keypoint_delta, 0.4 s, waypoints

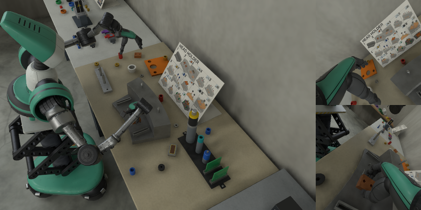R -129 1088 897, -1 100 0, -45 0 89, 34, tips 16 22 124, 25 70 125, 7 71 125, -10 43 56, -22 42 51. L -154 858 1198, 0 100 0, -90 0 -44, 96, tips 15 12 123, 21 -106 124, 4 -106 125, -13 -107 122, -28 -104 102. Base. Camera 1168, 0 74 67, 100 1 0

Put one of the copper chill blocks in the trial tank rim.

R500507500493500513507500487t503531490i498483495m499484494r499500500l500500500 L500500500
